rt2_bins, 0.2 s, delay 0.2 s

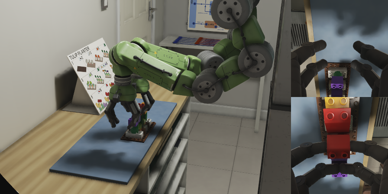R 430 20 109, 0 0 -100, -100 -1 0, 25, tips 18 -21 131, 18 20 132, -18 6 127, -18 -7 127. L 432 179 131, 0 -1 -100, 100 1 0, 42, tips 18 29 146, 18 -29 146, -18 -29 146, -18 29 146. Base. Camera -14 1462 724, 26 -90 -34, -96 -28 1

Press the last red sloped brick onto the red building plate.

0 129 128 127 128 128 128 234 128 128 128 128 128 128 128 128 128 128 128 128 128 128 128 128 128 128 170 128 128 128 128 128 128 128 128 128 128 128 128 128 128 128
